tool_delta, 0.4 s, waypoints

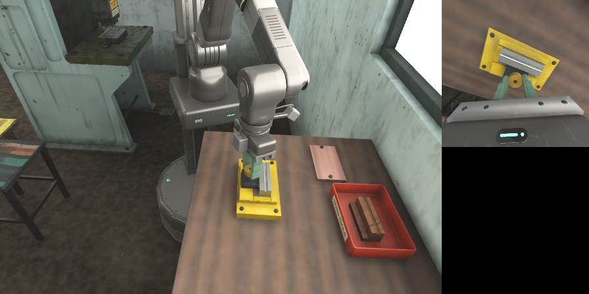R 75 495 504, 0 100 0, 40 0 -92, 29. Camera 568, 0 65 76, 100 0 0

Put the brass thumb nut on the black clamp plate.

R500500500500500598471
